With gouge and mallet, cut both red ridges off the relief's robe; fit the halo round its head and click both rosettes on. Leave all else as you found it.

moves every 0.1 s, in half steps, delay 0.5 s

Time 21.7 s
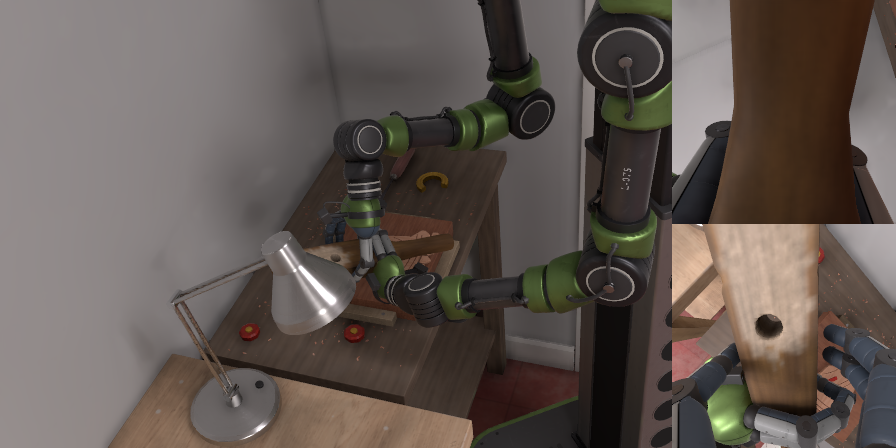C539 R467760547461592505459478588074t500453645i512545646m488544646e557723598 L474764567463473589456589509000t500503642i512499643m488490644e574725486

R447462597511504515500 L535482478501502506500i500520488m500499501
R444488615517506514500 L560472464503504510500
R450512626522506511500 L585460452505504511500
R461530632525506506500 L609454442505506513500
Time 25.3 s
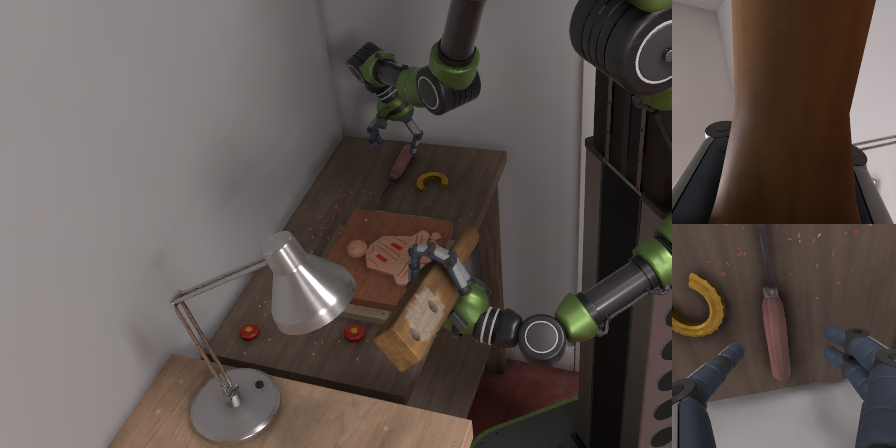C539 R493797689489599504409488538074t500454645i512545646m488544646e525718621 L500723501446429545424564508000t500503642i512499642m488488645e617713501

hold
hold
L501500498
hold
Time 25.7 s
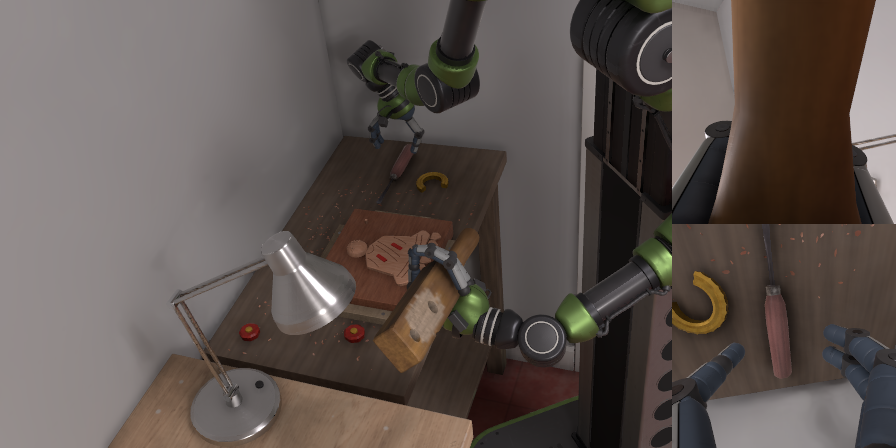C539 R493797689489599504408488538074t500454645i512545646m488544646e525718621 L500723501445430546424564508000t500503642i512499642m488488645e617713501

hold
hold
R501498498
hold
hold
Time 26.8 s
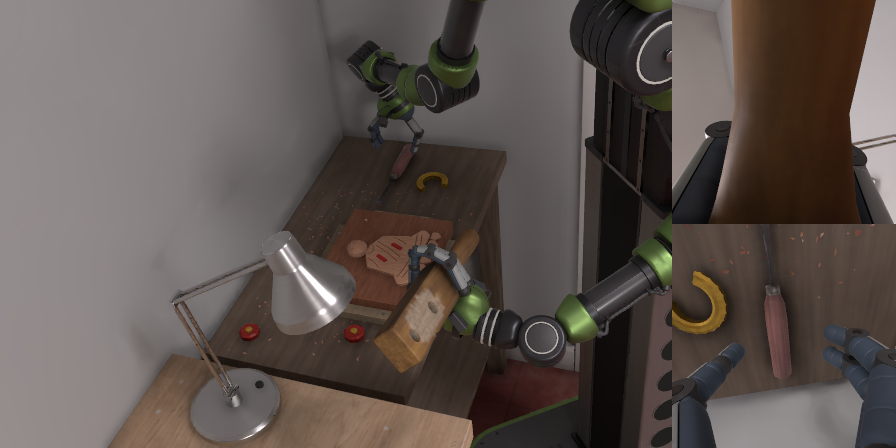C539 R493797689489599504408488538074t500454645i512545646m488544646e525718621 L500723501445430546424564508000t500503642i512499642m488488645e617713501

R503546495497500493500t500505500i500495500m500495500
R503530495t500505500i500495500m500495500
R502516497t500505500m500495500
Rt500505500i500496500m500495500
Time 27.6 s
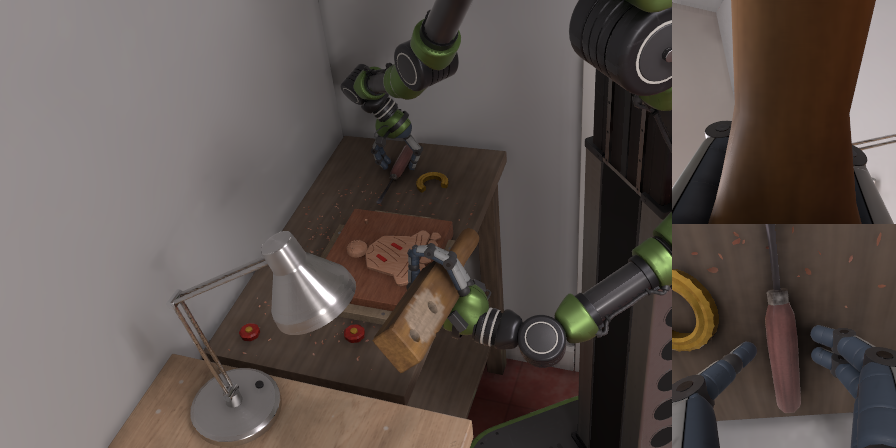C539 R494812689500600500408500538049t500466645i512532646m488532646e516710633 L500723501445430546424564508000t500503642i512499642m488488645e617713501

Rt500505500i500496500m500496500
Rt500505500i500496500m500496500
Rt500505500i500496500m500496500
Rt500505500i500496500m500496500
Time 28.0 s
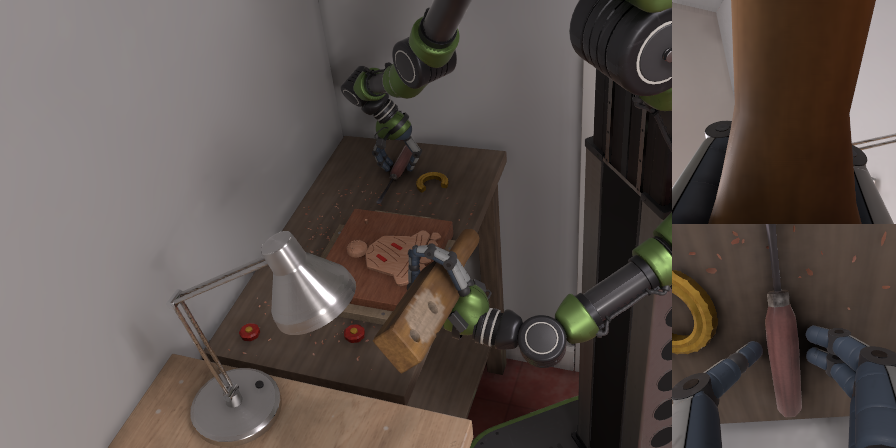C539 R494813689500600500408500538038t500472645i512528646m488527646e515710634 L500723501445430546424564508000t500503642i512499642m488488645e617713501

Rt500505500i500496500m500496500
Rt500499500i500496500m500501500
Rt500510496i500494498m500493498
Rt500520491i500486495m500485495
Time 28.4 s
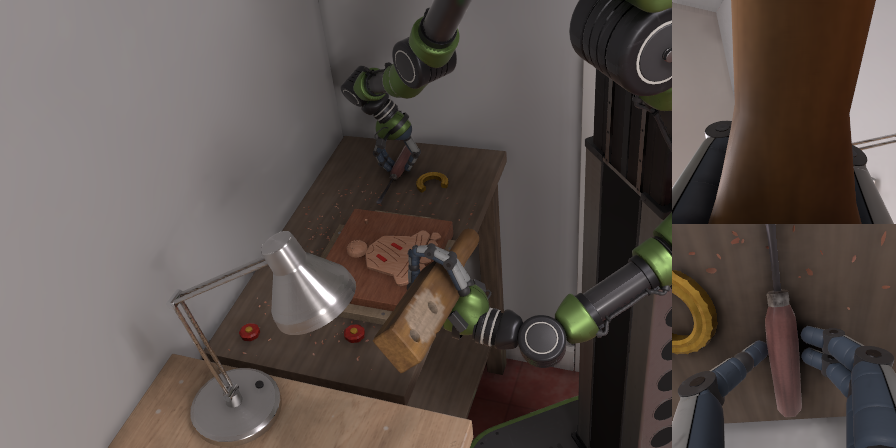C539 R494813689500600500408500538028t500478645i512523646m488523646e515710634 L500723501445430546424564508000t500503642i512499642m488488645e617713501

Rt500528486i500481492m500479492
Rt500525487i500480492
R503496500t500524488m500479492
R502488501t500524489i500479492
R500476500502500501500t500523489
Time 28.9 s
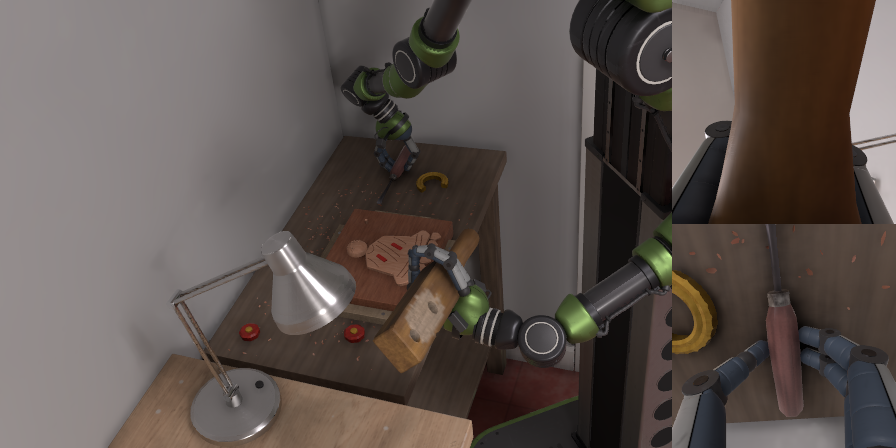C539 R494812689500600500408500538025t500479646i512521646m488522646e515710634 L500723501445430546424564508000t500503642i512499642m488488645e617713501

R493460500503502502500
R482446495507504505500
R457442485515506510500
R433446470522510513500
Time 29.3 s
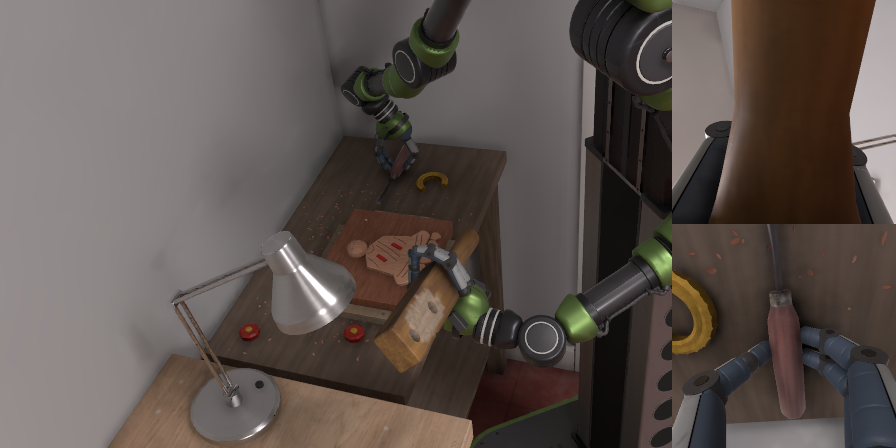C539 R494813689500600500408500538022t500482644i512521646m488521646e516710634 L500723501445430546424564508000t500503642i512499642m488488645e617713501

R407458452529514521500
R388470436533518523500
R383478420532520525500 Li500521487m500501500
R385478407529522525500
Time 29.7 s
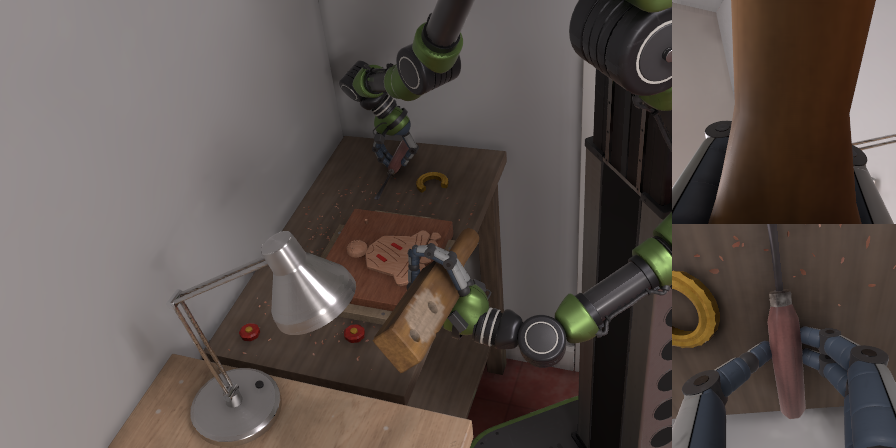C539 R492808689499600501408499539022t500482644i512521646m488521646e517712630 L500723501445430546424564508000t500503642i512499642m488488645e617713501

R394478394526524523500
R403474383522524521500
R415472374519524518500
R424470368517524517500
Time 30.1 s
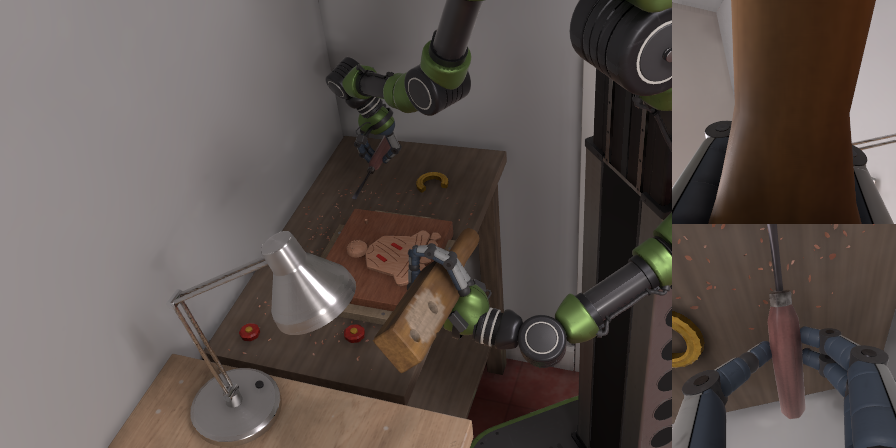C539 R480801684491598515411485544022t500482644i512521646m488521646e520718618 L500723501445430545424564508000t500503642i512499642m488488645e617713501

R433468362517524514500
R441464361517524514500
R447458360517524514500
R451454361517524514500t500523490i500478491
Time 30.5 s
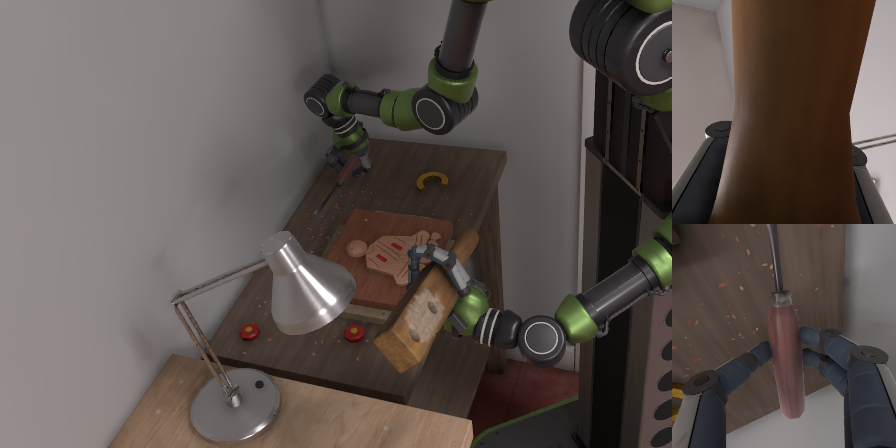C539 R460797666482593533421466551022t500482644i512521646m488521646e524722604 L500723501445430545424564508000t500503642i512500642m488489645e617713501

R453448362516526516500
R456442364513526519500
R458436365513526524500
R458432368512524525500
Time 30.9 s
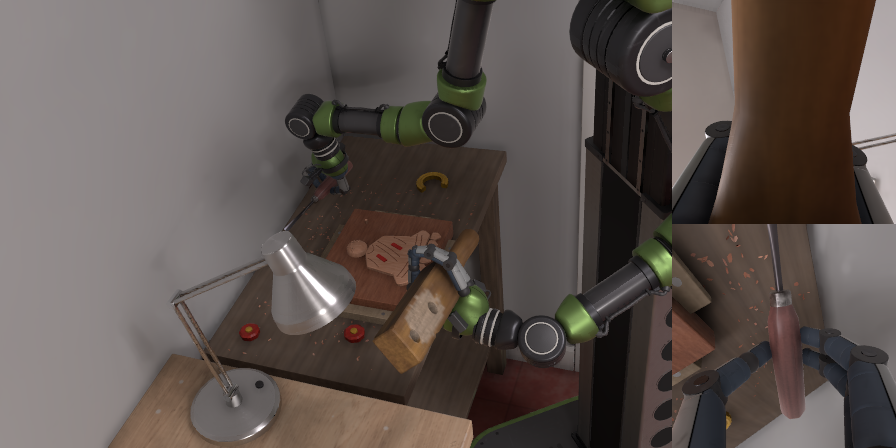C539 R449792645481587545431455557022t500482644i512521646m488521646e527723596 L500723501445430545424564508000t500503642i512500642m488489645e617713501

R460428369508524527500
R460424372504524529500
R463422371498524530500
R465420373494522533500 Lt500482490i500521486m500499500
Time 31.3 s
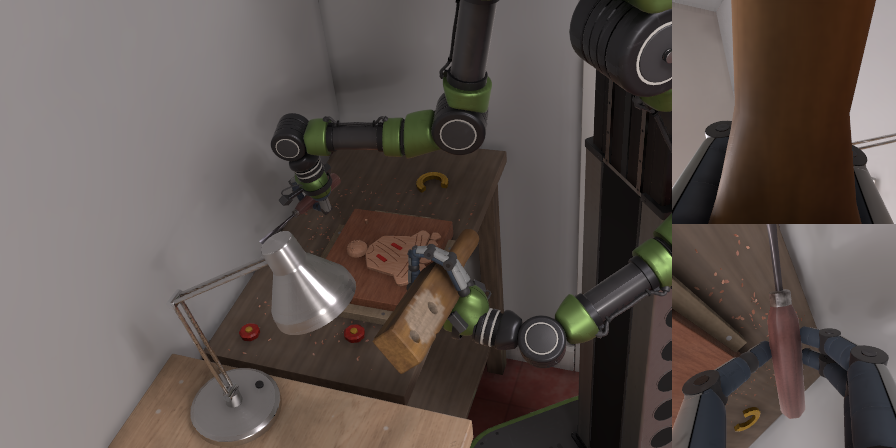C539 R442784624480581555444445561022t500482644i512521646m488521646e528724592 L500723501445430545424564508000t500503642i512500642m488489645e617713501

R468420372491522533500
R471418374488520535500
R474416374483520535500
R478414375479518534500
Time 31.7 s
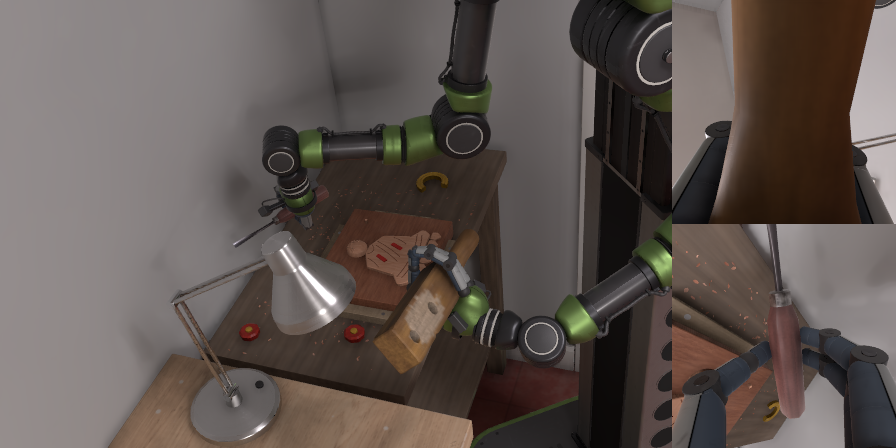C539 R436775606477576561458436564022t500482644i512521646m488521646e528724590 L500723501445430545424564508000t500503642i512500642m488489645e617713501

R484414374475516532500
R488414374474514530500
R494418383470512528500
R498426396471510524500
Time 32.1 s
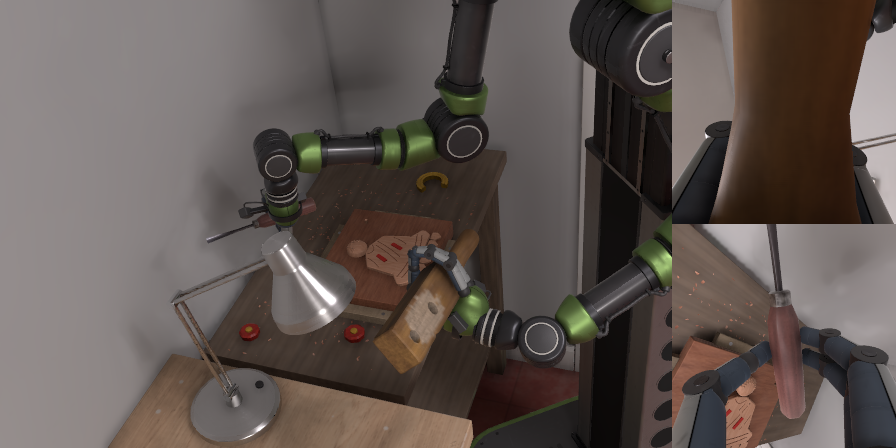C539 R430761584470573561481433571022t500482644i512521646m488521646e524723585 L500723501445430545424564508000t500503642i512500642m488488645e617713501

R500440420476508520500
R501456442484506513500
R503474468490504508500t500522491m500478492
hold
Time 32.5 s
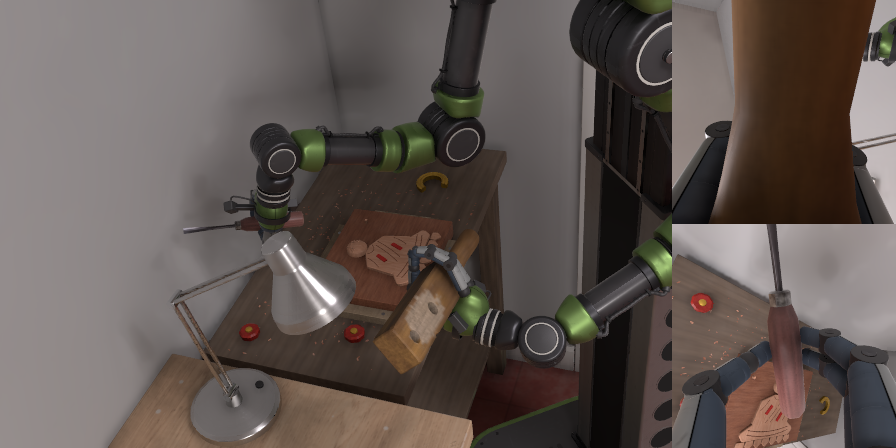C539 R427749567464575556497439579022t500482644i512521646m488521646e522722582 L500723501445430545424564508000t500503642i512500642m488488645e617713501

hold
R503496500
hold
hold
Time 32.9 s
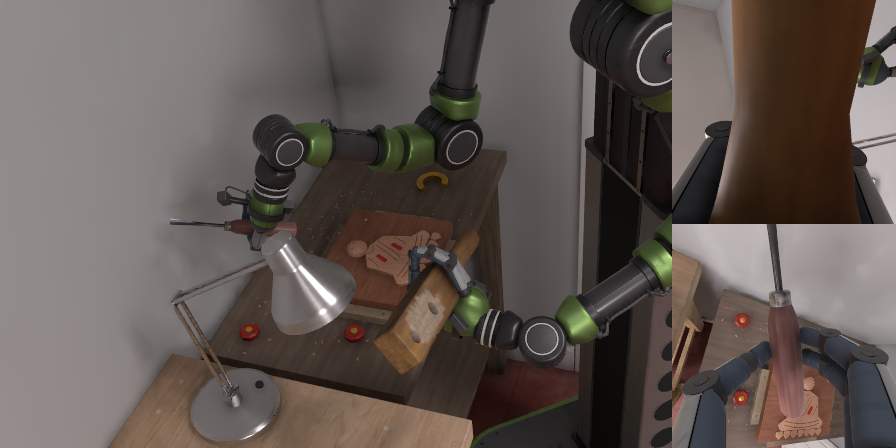C539 R426739551458577547508451587022t500482644i512521646m488521646e520721579 L500723501445430545424564508000t500503642i512500642m488488645e617713501

hold
hold
R502498504
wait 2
R503498502
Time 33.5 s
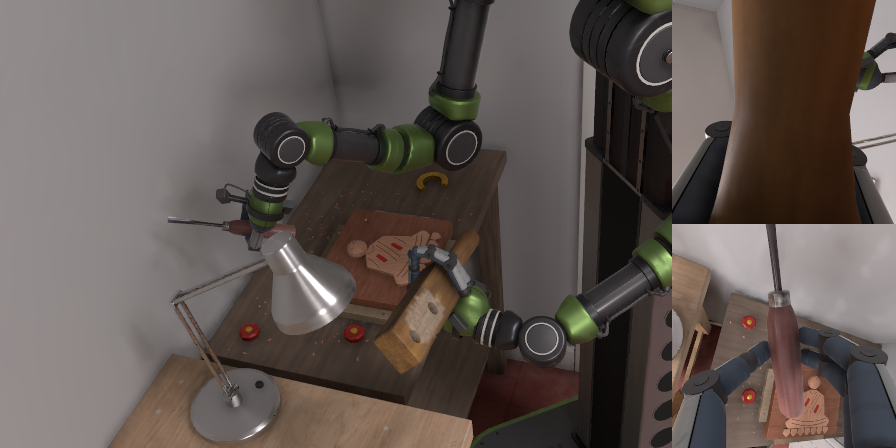C539 R426738550457578546508452588022t500481645i512520646m488520646e520721578 L500723501445430545424564508000t500503642i512500642m488488645e617713501

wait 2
B498499498
B491499494
L502496504 B480499487
B469499481
B459498474
B450498469
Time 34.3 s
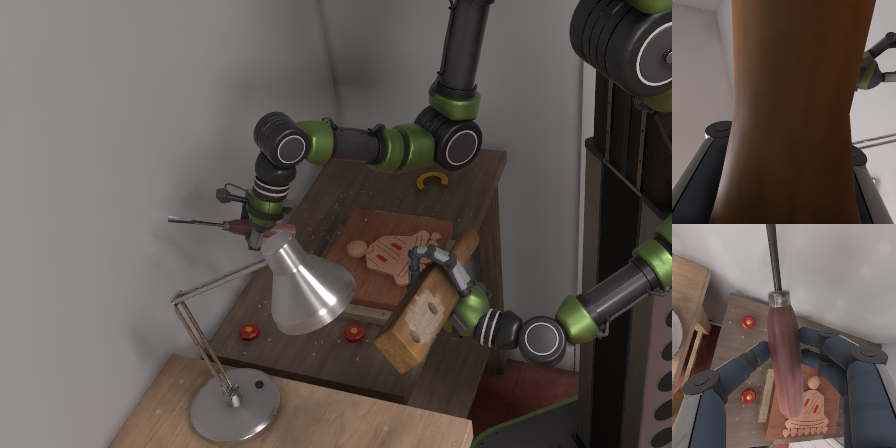C539 R426738550457578546508452588022t500481645i512520646m488520646e521721579 L500723501445430545424564508000t500503642i512500642m488488645e617713501

B443498464
B438499460
B434499457
B431499456
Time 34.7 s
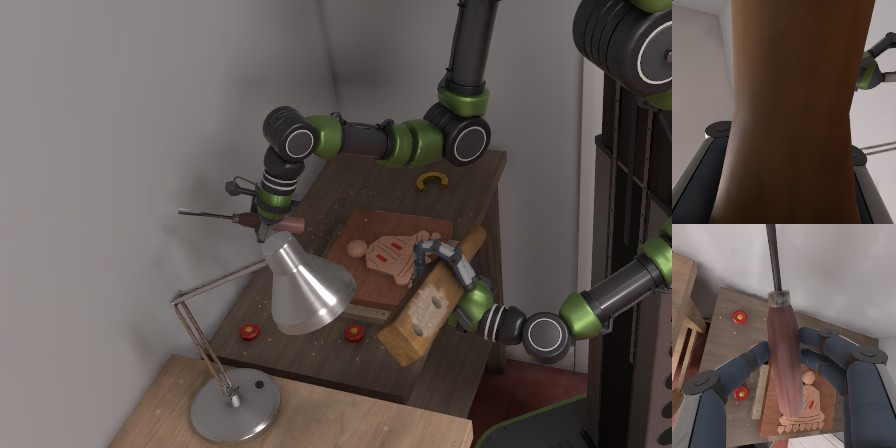C539 R434739559460578548512452587022t500481645i512520646m488520646e534721586 L506723507447430548424564511000t500503642i512500642m488488645e627713503

B430498455
B431498456
B434498457
B438499460
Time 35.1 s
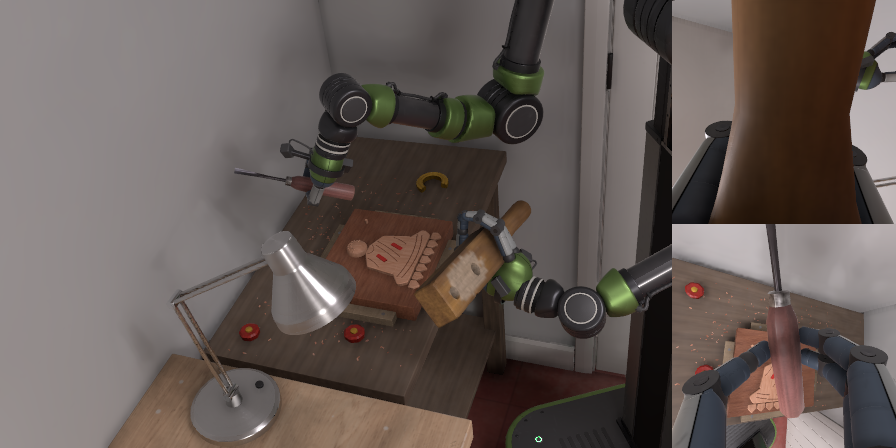C539 R462738583465578552522453585022t500481645i512520646m488520646e563721598 L527723523453430553426564519000t500503642i512500642m488488645e646713506

B443499464
B451499469
B459498474
B469498479
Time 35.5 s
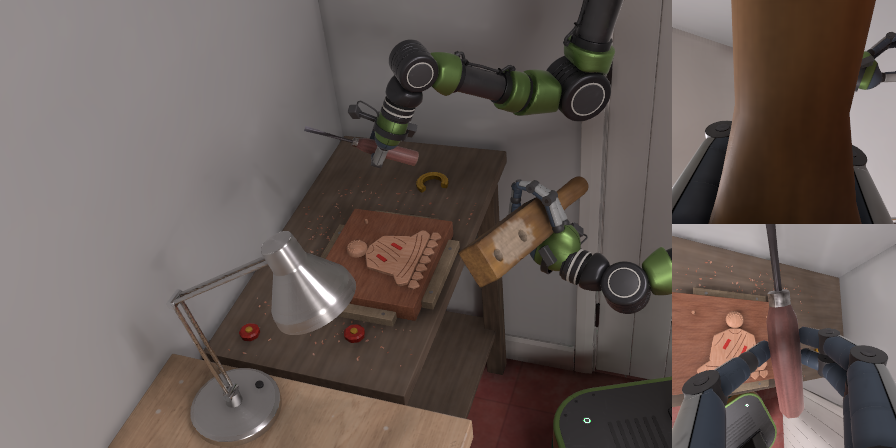C539 R495738607472578556533453582022t500481645i512520646m488520646e598721609 L553723539460430559429564529000t500503642i512500642m488488645e668713506

B479499486
B490500493
hold
hold
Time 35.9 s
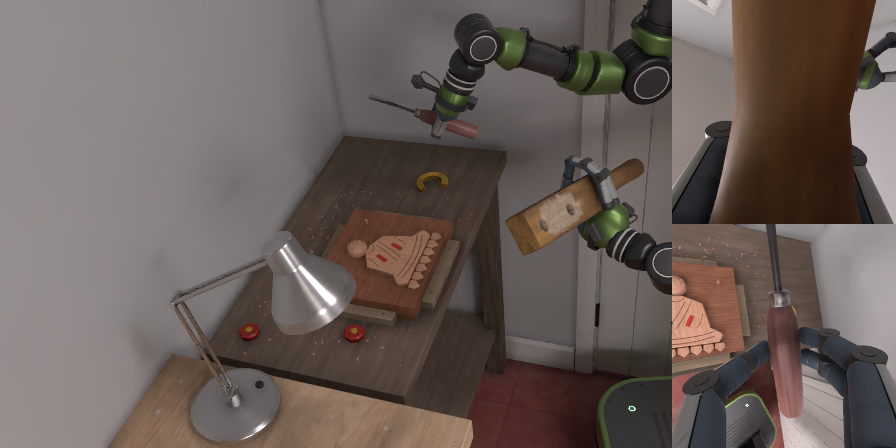C539 R525738622478578559541453578022t500481645i512520646m488520646e624721613 L575723548467430563432564536000t500503642i512500642m488488645e684713504

hold
hold
hold
hold
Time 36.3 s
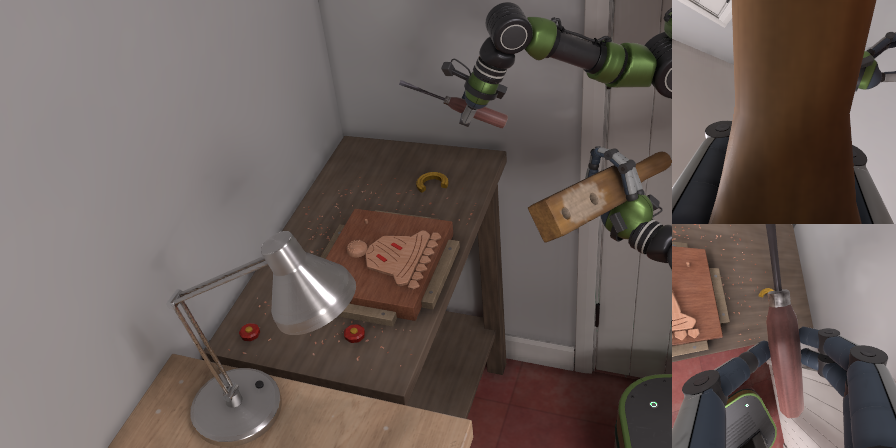C539 R535738626480578560544453577022t500481645i512520646m488520646e631721614 L582723551469430564433564538000t500503642i512500642m488488645e688713504

hold
hold
hold
R500500500 L500498500
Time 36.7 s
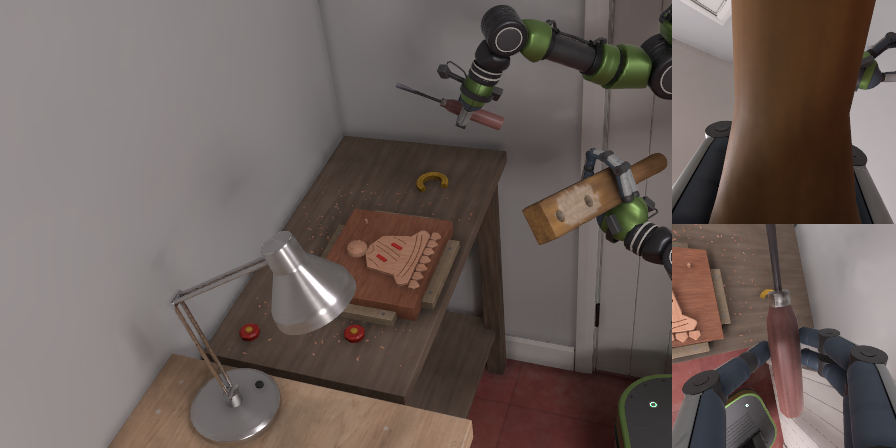C539 R533738626480578560543452577022t500481645i512520646m488520646e631721614 L580723551469430564434564538000t500503642i512500642m488488645e688713504

R503504500e500506500 L503502500e501506498
R506514499e500518500 L504512501e501516498
R506526499e500530500 L506526502e501530498
R504540501e500544500 L503540502e500544497
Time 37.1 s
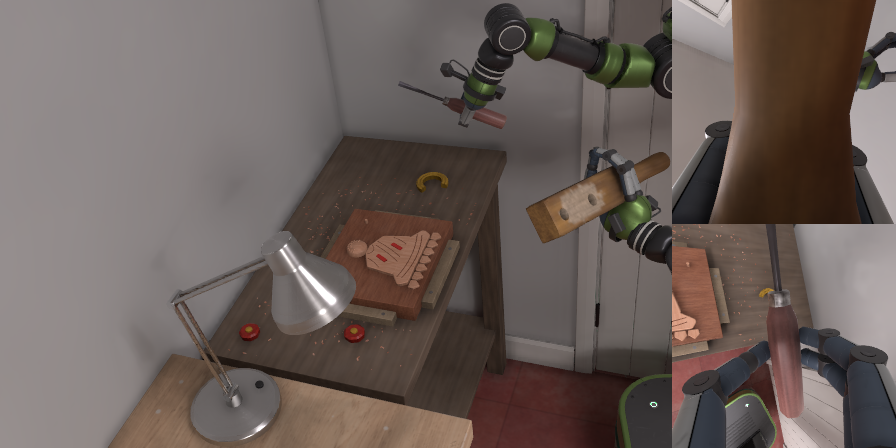C539 R534738626480578560543452577022t500481645i512520646m488520646e631721614 L581723551469430564433564538000t500503642i512500642m488488645e688713504

R503554500e500552500 L503552502e498552499
R502566501e503558500 L502564501e496558499
R502568501e504558501 L502564501e496560499
R503564500e503558500 L502562501e497560498
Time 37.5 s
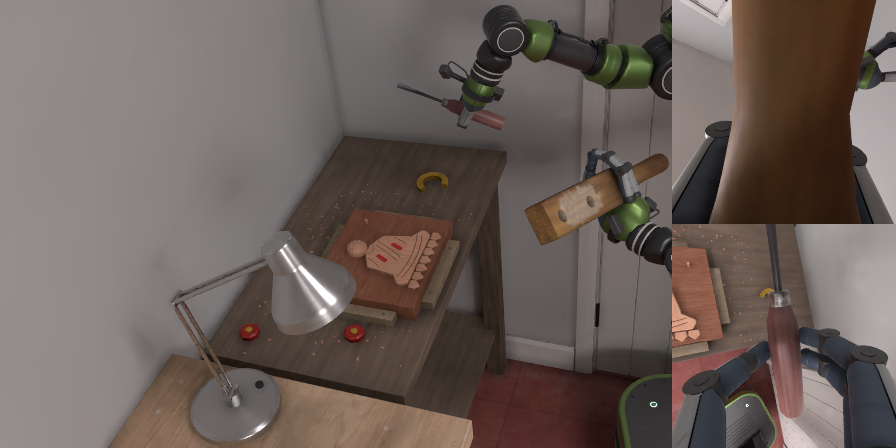C539 R533739626480578560543452577022t500481645i512520646m488520646e631722614 L581724551469430564433564538000t500503642i512500642m488488645e688714504

R503558500e500558500 L503556502e498558499
R503552500e498558499 L503552502e501558498
R503554500e498558499 L503552502e501558498
R503554500e500558500 L502554501e501558498
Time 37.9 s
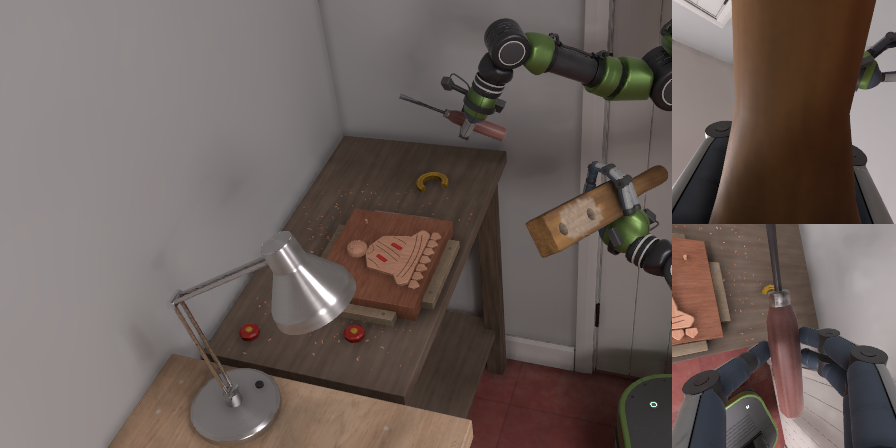C539 R534748626480578560543452577022t500481645i512520646m488520646e632732614 L581733551469430564433564538000t500503642i512500642m488488645e688724504

R503554500e500558500 L502552501e501558498
R503556500e500558500 L502554501e500558500
R503558500e500558500 L503554502e500558500
R503556500e500558500 L503554502e501558498
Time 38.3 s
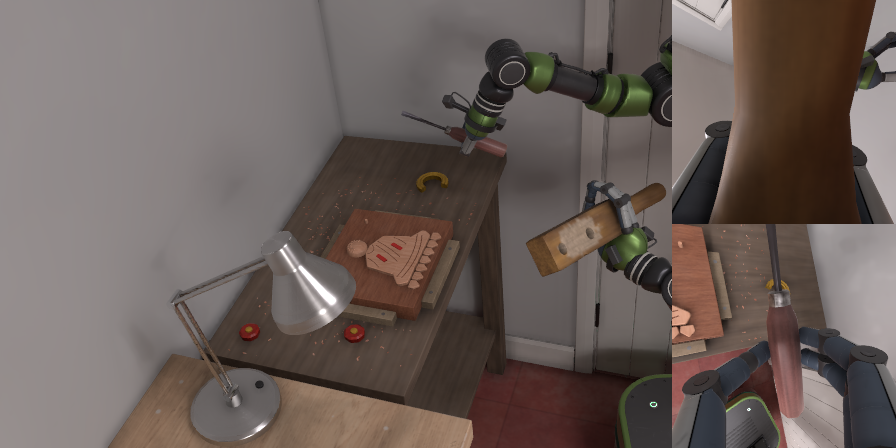C539 R534757626480578560543452577022t500481645i512520646m488520646e632738614 L581742551469430564433564538000t500503642i512500642m488488645e687731504

R503556500e500558500 L503554502e501558498
R502554501e498558499 L502552501e501558498
R502556501i500478490m500479491e500558500 L502554501e500558500
R502554501e500558500 L502554501e500558500
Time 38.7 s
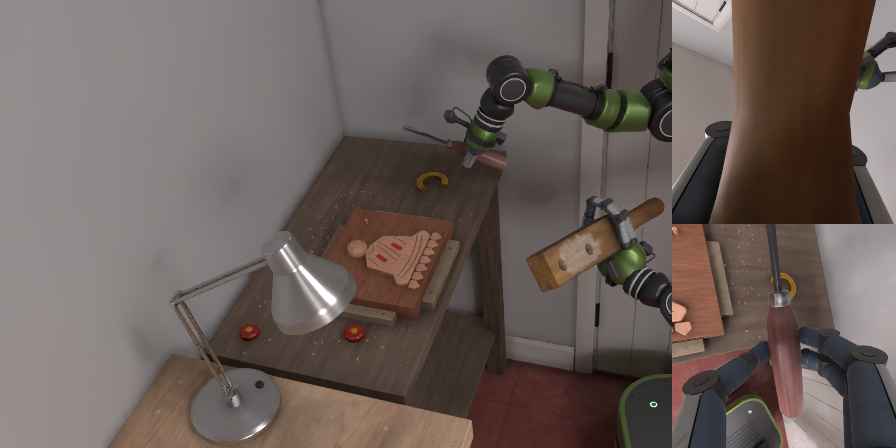C539 R534767626480578560543452577022t500481645i512520646m488520646e632750614 L581752551469430564433564538000t500503642i512500642m488488645e687742504

R503554500e500558500 L502554501e501558498
R503554500e500558500 L502552501e501558498
R503554500e500558500 L503552502e501558498
R503552500e498558499 L503550502e503556500
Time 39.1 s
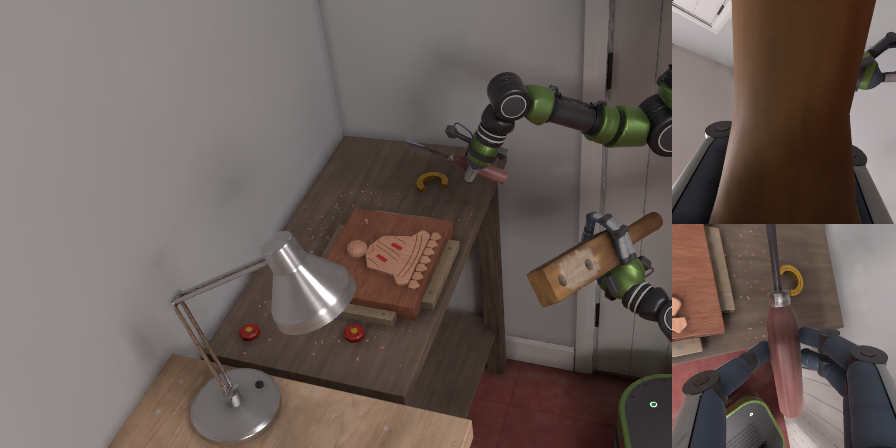C539 R534775626480578560543452577022t500481645i512520646m488520646e632756614 L581760551469430564433564538000t500503642i512500642m488488645e687749504

R503546500e496556499 L503546502e504556498
R503536500e496550499 L502536501e506548499
R502524501e496534499 L502522501e504534501
hold
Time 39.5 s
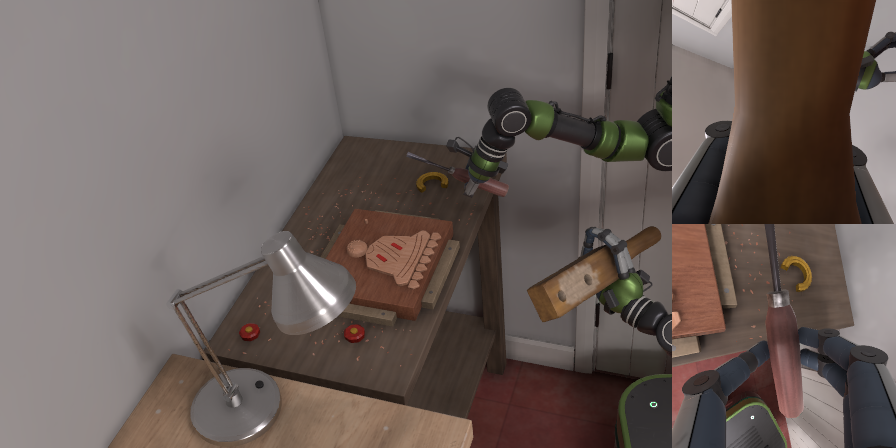C539 R534784626480578560543452577022t500481645i512519645m488520646e632765614 L581769551469430564433564538000t500503642i512500642m488488645e687758504

hold
hold
R503500500
hold
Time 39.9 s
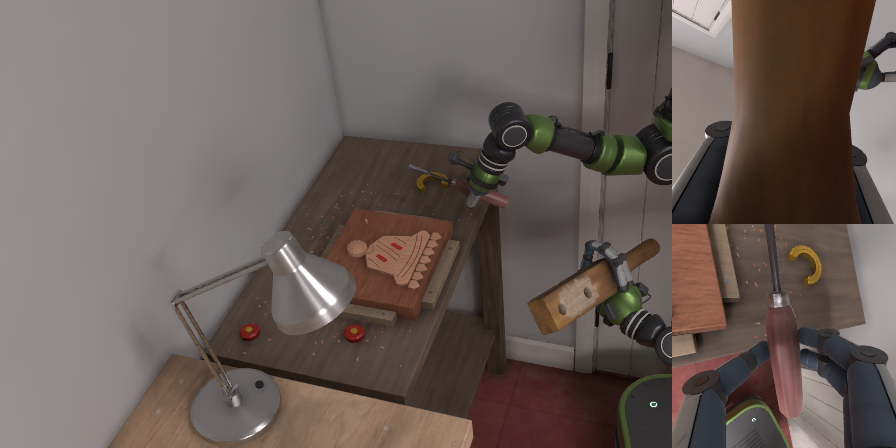C539 R534792626480578560543452577022t500481645i512519645m488520646e631776614 L581777551469430564433564538000t500503642i512500642m488488645e688768504

hold
R493494495496502499500
R482488490490506500500
R462480478481512499500
R440476467471520499500
R418474457458528497500
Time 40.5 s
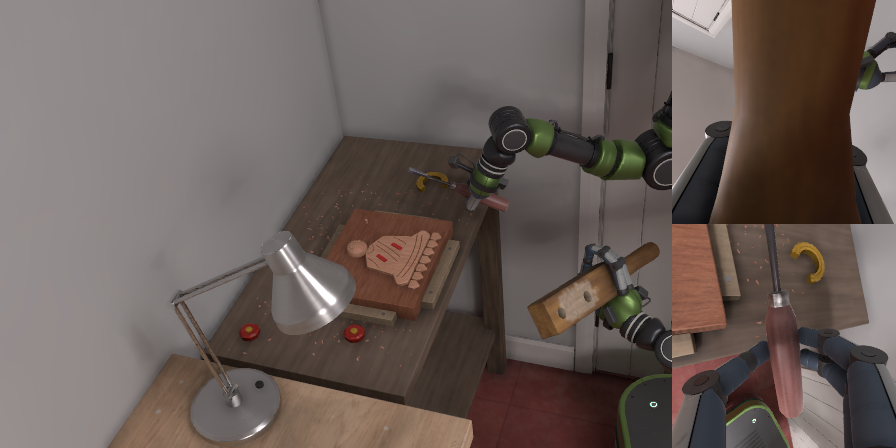C539 R534793626480578560543452577022t500481645i512519645m488520646e631776614 L581778551469430564433564538000t500503642i512500642m488488645e688769504

R404472449449534496500
R394472445440540495500
R393474444437544495500
R399474449438544498500
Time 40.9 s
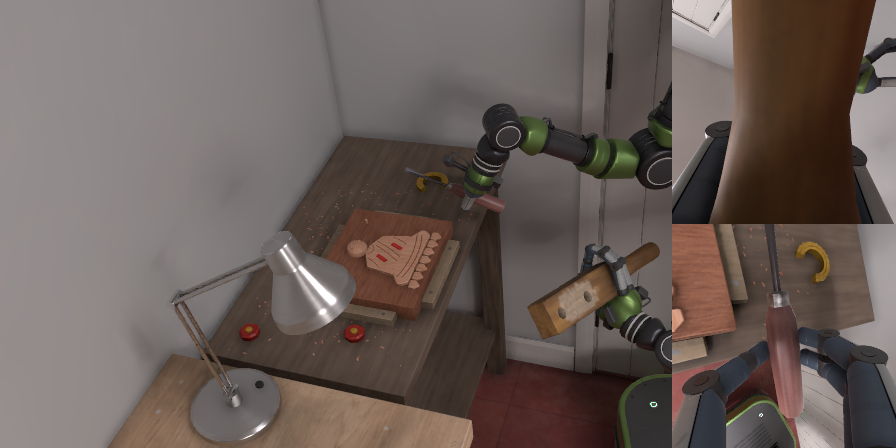C539 R530792624482581556546457578022t500481645i512519645m488520646e628775614 L581778551469430564433564538000t500503642i512500642m488488645e688769504

R411474452442540499500
R432476462454532499500
R452482471466522500500
R473488483480514501500
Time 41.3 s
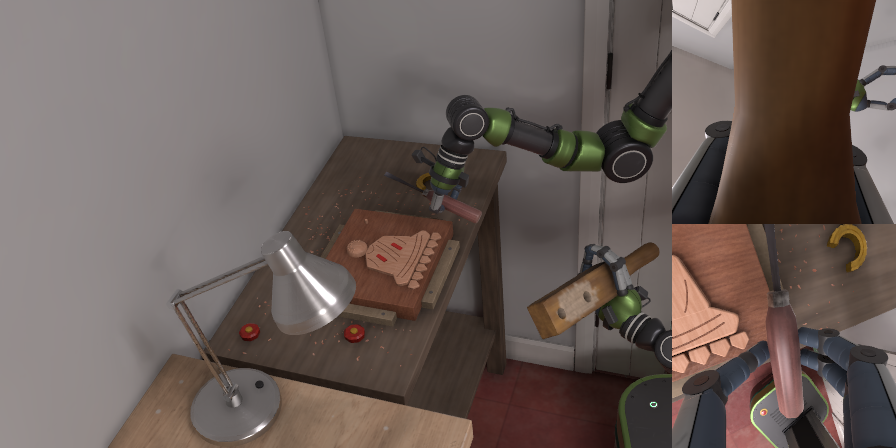C539 R513788615495595531562479576022t500481645i512519645m488520646e606766614 L581778551469430564433564538000t500503642i512500642m488488645e688769504

hold
Ri500480491m500481492
hold
hold
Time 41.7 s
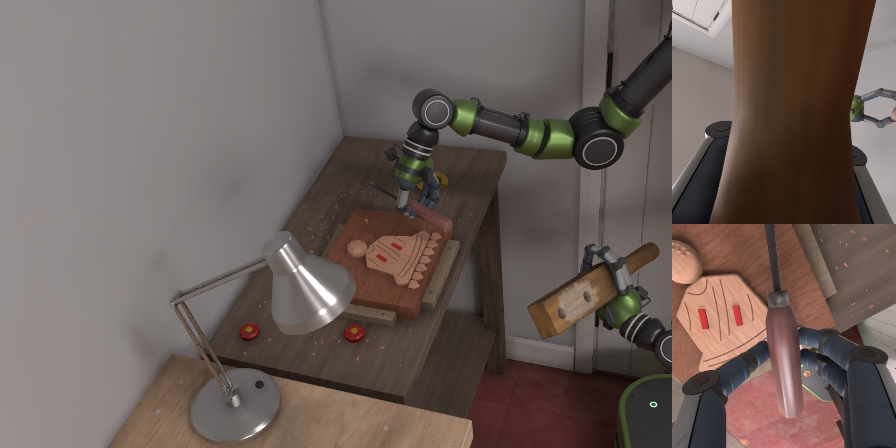C539 R501785607500600505575497566022t500481645i512519645m488520646e596758616 L581778551469430564433564538000t500503642i512500642m488488645e688769504

R503494475492498497500 L488484506497504508500
R504490449486498492500 L471472514497506515500
R503482412478496487500 L446454521497512522500
R504476383473496483500 L429440528495516528500
R507472365467496477500 L417432532495518531500
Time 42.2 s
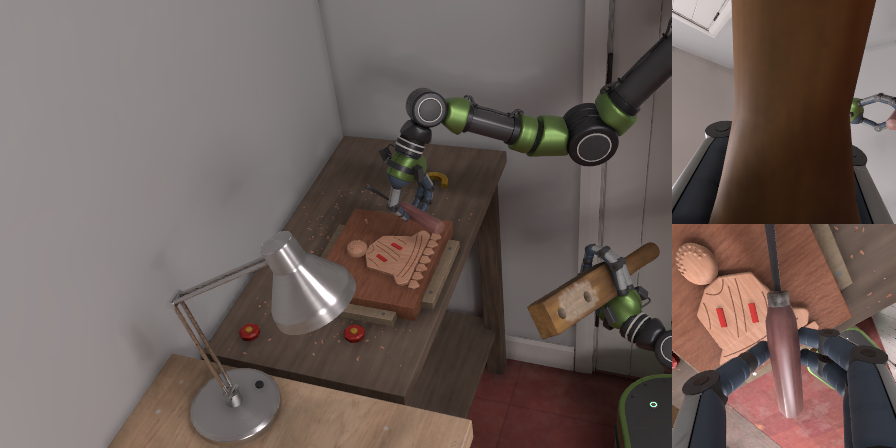C539 R499784606500600500577500564022t500481645i512519645m488520646e594757617 L581778551469430564433564538000t500503642i512500642m488488645e688769504

R508472359461498472500 L415428533494518533500
R512478362453504462500 L425434530495514528500
R515488371449508457500 L440444526496512524500
R513504404457510460500 L463462518
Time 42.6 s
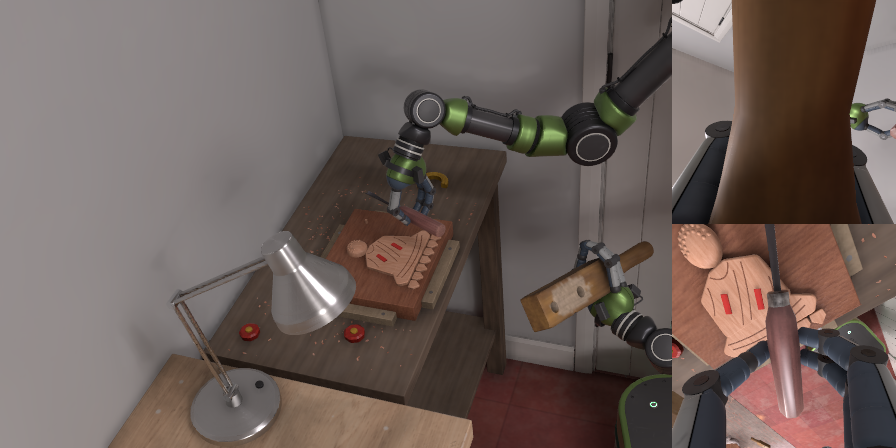C539 R500783598504600493577501564022t500481645i512519645m488520646e592755614 L576774553476427565430559541000t500503642i512500642m488488645e680773504

R509516443471508472500 L483478510496504509500
R502524477484506484500 L497488505
R497524498
R494518508
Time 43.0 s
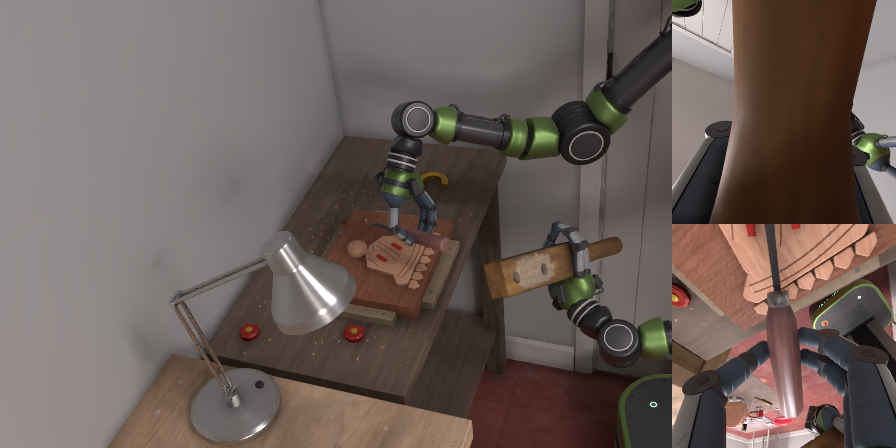C539 R501780578517595476576503565022t500481645i512519645m488520645e588750610 L565765557492426567426549546000t500503642i512500642m488488645e666777505

R495510511
R495502511
hold
R500496507
